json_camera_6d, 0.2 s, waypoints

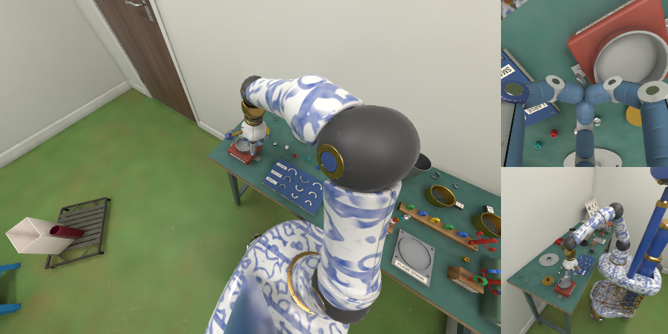R 10 -76 659, 0 49 87, 7 -87 49, 2, tips 0 -10 133, 7 5 132, -7 5 133. Base. Camera 626, 0 -49 -87
{"arm": {"position": [0.010, -0.076, 0.659], "rotation": [-0.998, -0.062, 0.029, 0.068, -0.870, 0.487], "gripper": 0.002, "thumb": [0.000, -0.010, 0.133], "index": [0.007, 0.005, 0.132], "middle": [-0.007, 0.005, 0.133]}, "base": [0.000, 0.000, 0.000]}

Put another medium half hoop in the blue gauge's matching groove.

{"arm": {"position": [0.025, -0.074, 0.656], "rotation": [-0.956, -0.253, 0.146, 0.292, -0.835, 0.466], "gripper": 0.000, "thumb": [0.000, -0.006, 0.130], "index": [0.004, 0.002, 0.129], "middle": [-0.004, 0.000, 0.130]}, "base": [0.000, 0.000, 0.000]}
